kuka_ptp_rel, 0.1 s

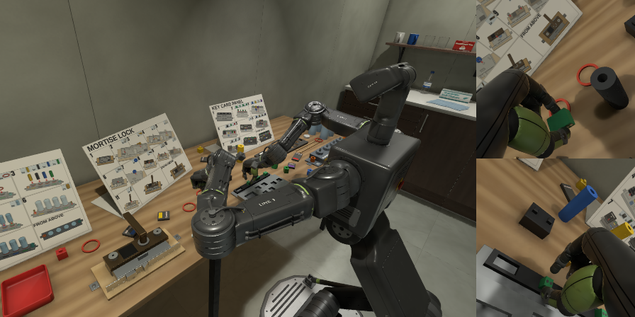R joints 94 7 -111 105 46 -82 111, 463 41 43, 9 -3 -100, 100 -3 9, 10, tips 15 29 124, 15 65 125, 7 43 70, -10 41 62, -22 40 58. L joints 71 74 -74 124 55 -67 55, 453 294 98, 0 -1 -100, -100 1 0, 9, tips 16 -30 124, 15 -63 125, 7 -45 63, -10 -43 56, -22 -42 51. Torso joints 364. Base. Camera -157 785 703, 59 -63 -50, -70 -71 7

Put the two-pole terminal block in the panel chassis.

R: PTP_REL {A1 1.31, A2 2.37, A3 0.36, A4 2.70, A5 0.02, A6 1.28, A7 -2.00}
R: GRIP(25.0)
R: SET_thumb({thumb_x 0.0, thumb_y -1.8, thumb_z 0.0})
R: SET_index({index_x 0.0, index_y 1.9, index_z 0.0})
R: SET_middle({middle_x 0.1, middle_y 0.1, middle_z 1.7})
L: PTP_REL {A1 -1.97, A2 0.70, A3 -0.82, A4 1.30, A5 -2.64, A6 1.24, A7 1.82}
L: GRIP(0.0)
